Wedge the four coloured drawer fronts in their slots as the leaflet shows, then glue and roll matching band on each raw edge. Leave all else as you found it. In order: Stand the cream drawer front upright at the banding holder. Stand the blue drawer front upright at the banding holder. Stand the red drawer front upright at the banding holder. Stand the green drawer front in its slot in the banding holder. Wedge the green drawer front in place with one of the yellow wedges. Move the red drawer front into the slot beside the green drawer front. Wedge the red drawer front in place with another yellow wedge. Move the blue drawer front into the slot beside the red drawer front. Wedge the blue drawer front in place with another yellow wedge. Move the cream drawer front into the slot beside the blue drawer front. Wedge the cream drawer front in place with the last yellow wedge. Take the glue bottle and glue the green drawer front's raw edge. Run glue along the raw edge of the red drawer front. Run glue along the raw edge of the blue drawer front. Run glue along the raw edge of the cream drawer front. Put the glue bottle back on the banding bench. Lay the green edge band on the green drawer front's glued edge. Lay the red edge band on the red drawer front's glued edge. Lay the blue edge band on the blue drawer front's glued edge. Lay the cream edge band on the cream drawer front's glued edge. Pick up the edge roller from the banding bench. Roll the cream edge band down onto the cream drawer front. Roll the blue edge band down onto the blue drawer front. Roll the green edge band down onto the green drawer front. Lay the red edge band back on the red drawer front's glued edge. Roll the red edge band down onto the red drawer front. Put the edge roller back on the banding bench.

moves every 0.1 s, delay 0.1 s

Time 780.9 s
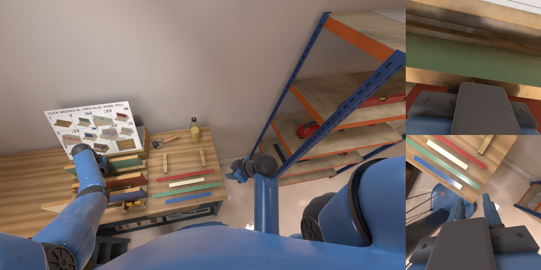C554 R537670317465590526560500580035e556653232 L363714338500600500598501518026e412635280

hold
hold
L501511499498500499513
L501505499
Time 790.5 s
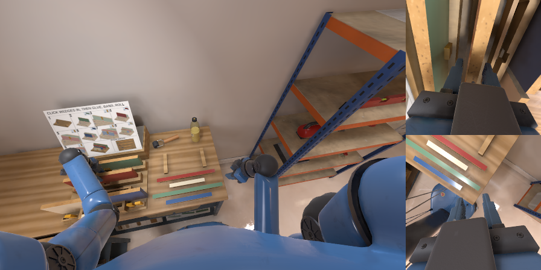C555 R538670316466590525560500580035e558652230 L367702324500600500518500402039e423645265

L500498500
L500496500
L500493499
L500483499500499500500
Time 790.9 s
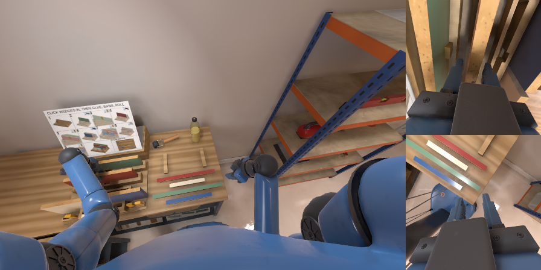C554 R538669317466590525560500580035e558653230 L367700324499600500518501402039e422645266

L497475495500496500492
L489479480500485500500
L481489465500474500500
L477496458500469499500
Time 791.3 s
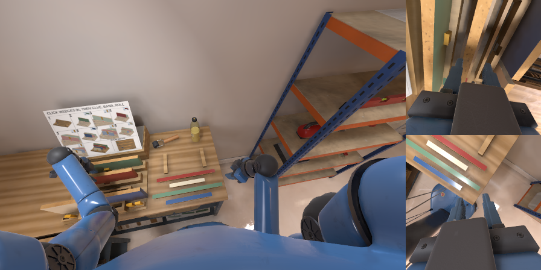C555 R538670316466590525560500580035e557652230 L364692318499600501534501406035e422645264

L476499457500468499500
L476500456500468500500
L476500457500468500500
L476500457499467500500
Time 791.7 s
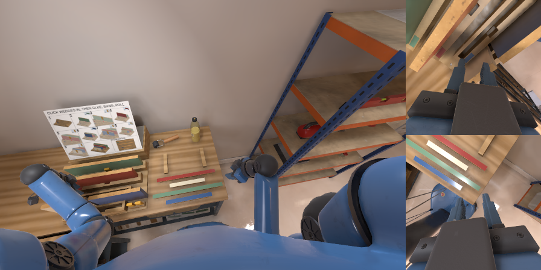C554 R538669317466590525560500580035e558653230 L352692296500600501579501438031e419647255

L477501458499467500500
L478504460500468500500
L479510464500469500500
L483524473499469500500
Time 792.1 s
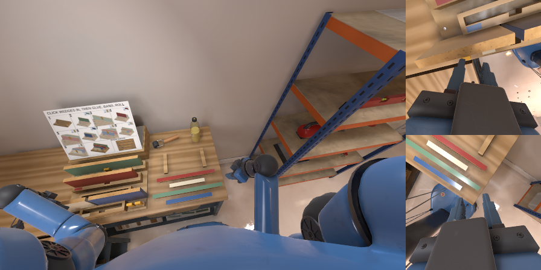C554 R538669317466590525560500580035e558653230 L342694278500600501599500484031e416647249

L488535484499471500500
L494534494500479500500
L499526500500488500500
L501513501500495501500
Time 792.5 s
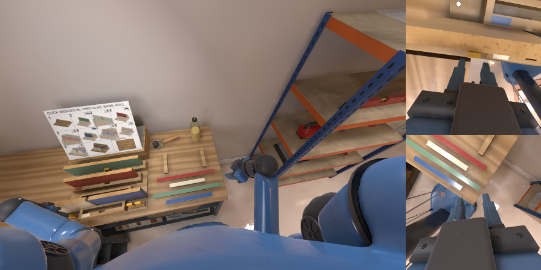C554 R538669317466590525560500580035e558653230 L339707274501600501599499516031e414646248

L501503501500499501500
hold
hold
hold
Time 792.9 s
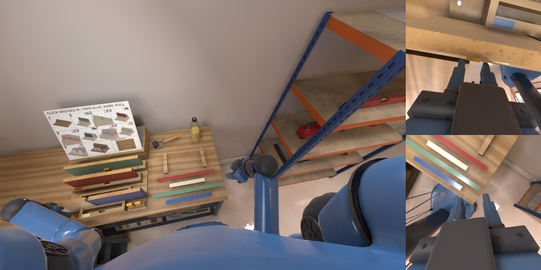C554 R538669317466590525560500580035e558653230 L339709274500600500598500518031e414646248

L500501500
L499505500
L499510501
L500512501
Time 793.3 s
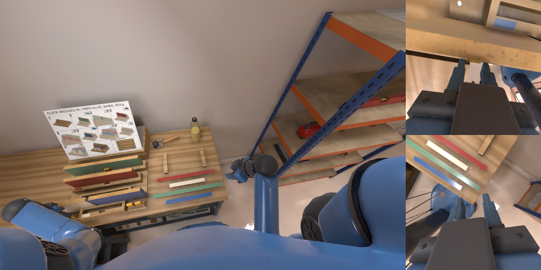C555 R538669316466590525560500580035e558653230 L338711275500600500598500518031e414646248

L500512500499500500468
L500509500
L500505500500500500500
hold
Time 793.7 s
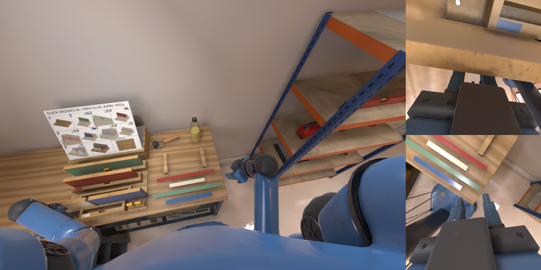C555 R538669317466590525560500580035e558653230 L338715275500600500598500518027e413646249

hold
hold
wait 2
L500488499
L501473499501500500500
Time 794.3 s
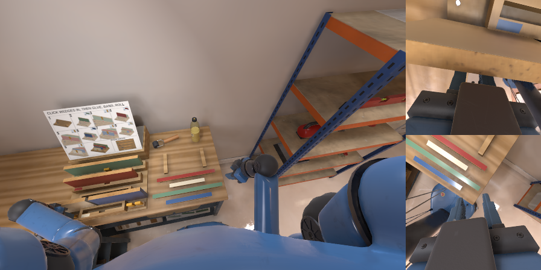C555 R538669316466590525560500580035e558653230 L339713275500600500598500518026e414646248

L503460497506500501500
L506453495510500501500
L507450495512500502500
L508450497513500502500
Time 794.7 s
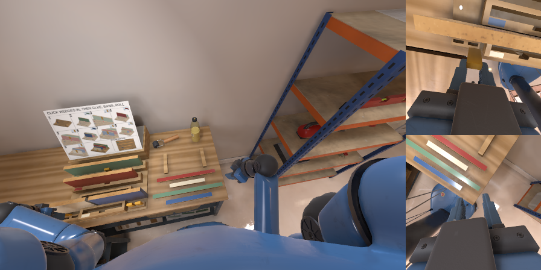C555 R538669317466590525560500580035e558653230 L340694273497599513598501519026e418648244

L513455507511500501500
L518463519509500501500
L522478532
L525492541
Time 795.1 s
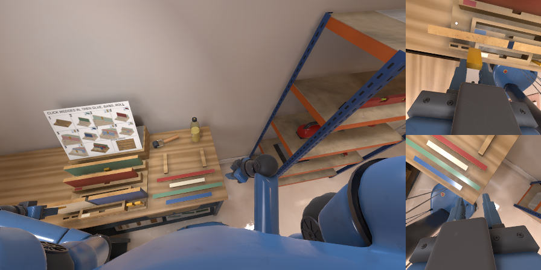C554 R538669317466590525560500580035e558653231 L347679278495597525598500519026e421650243

L525498545499500500500
L525500544499500500500
L525501543499500499500
L525504542498500500500
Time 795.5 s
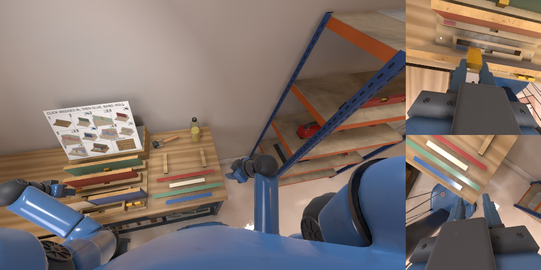C555 R538669316466590525560500580035e558652230 L358678298495597524598500519026e426650248

L522516537495500501500
L518529530492500502500
L513539521490500504500
L510544513490499505500
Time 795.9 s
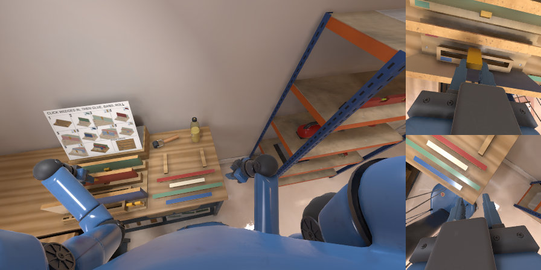C555 R538669316466590525560500580035e558653230 L367690314492599511598506519026e430650255

L507537507491499504500
L504526504493500503500
L502512502
L501503500
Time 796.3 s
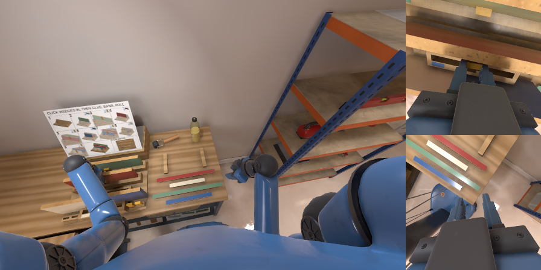C555 R538669316466590525560500580035e558653230 L370702316487599501598512518026e431650257

hold
hold
hold
L500504502
L500508503
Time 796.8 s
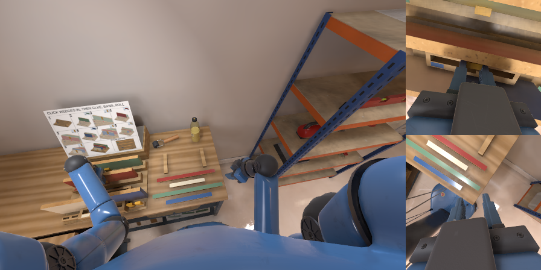C554 R538669317466590525560500580035e558653230 L370702316487599501598512518026e431650257

L500507502
L501504501
L503502501
L504502501500500499500
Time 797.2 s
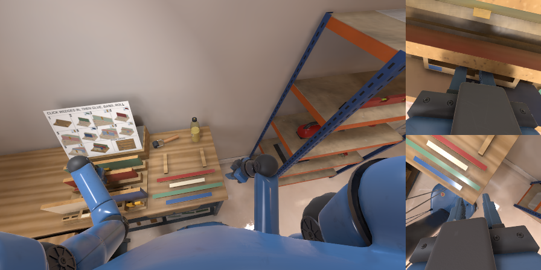C555 R538669316466590525560500580035e558653230 L370705317487599501598512518026e431650257

L501503501499500496500
L499506500499500492500
L497510500499500490500
L496513501498500491500
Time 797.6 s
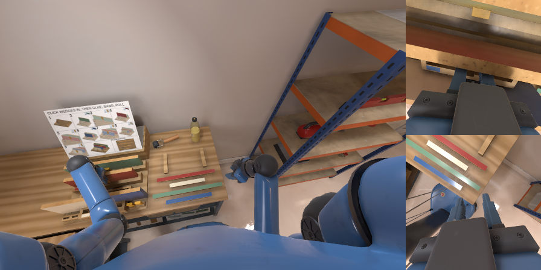C554 R538669317466590525560500580035e558653231 L369707318494600500598506519026e427648260

L497514501498500495500
L498514500
L500513499500500500500
L500511499
